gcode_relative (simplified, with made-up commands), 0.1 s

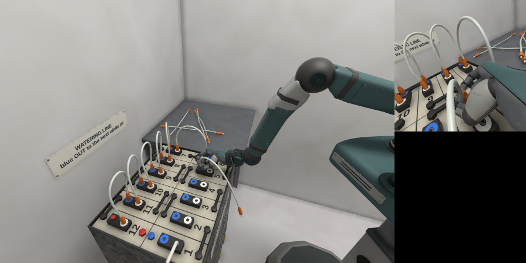R 289 631 904, -26 84 -48, 95 31 2, 0, tips 19 40 102, 19 57 105, 6 45 63. Base. Camera -321 678 1479, 84 -7 -54, -8 -100 -1

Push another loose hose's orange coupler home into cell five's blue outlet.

G4 P0
